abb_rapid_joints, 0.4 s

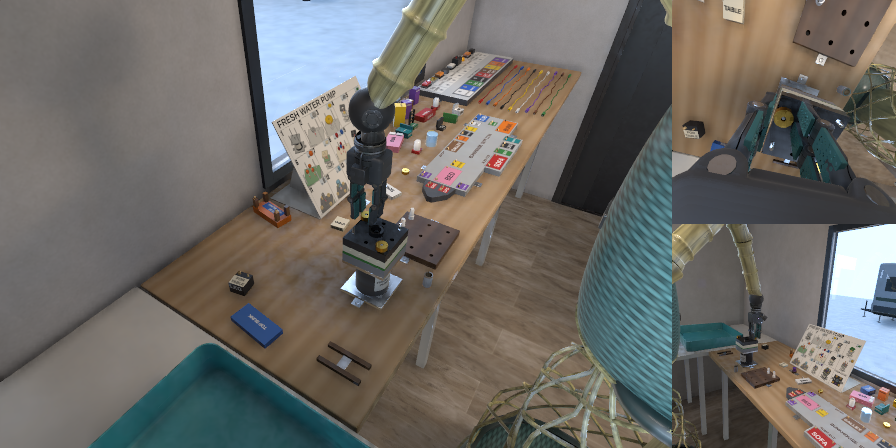R joints 142 -14 25 113 -11 -28 119, 613 67 194, -1 0 -100, -99 -14 1, 31. Torso joints 712. Base. Camera 193 676 744, 50 -60 -63, -77 -64 0
MoveAbsJ [141.7,-13.6,24.7,112.5,-10.7,-28.2,119.0], vmax, fine, tool0;
g_MoveTo 30.9;
Set_torso [712.0];
Set_base [0.0,0.0,0.0];

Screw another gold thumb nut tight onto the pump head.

MoveAbsJ [140.3,-10.8,26.9,112.6,-19.5,-29.0,104.7], vmax, fine, tool0;
